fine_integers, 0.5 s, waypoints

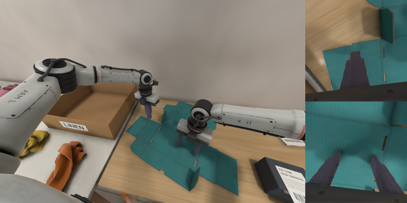R 451 -36 15, 0 0 -100, -18 -98 0, 68. L 554 206 51, -1 -9 -100, -18 -98 9, 0. Base. Camera 149 31 511, 74 28 -61, 36 -93 0
45096,-3608,1486,-31291,2774,28,6834,55432,20617,5085,30379,-2710,-18,0,0,0,0

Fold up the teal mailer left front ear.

45041,-3718,691,-31304,2754,67,6940,43833,24082,3181,31080,-2742,21,28,-16,0,2
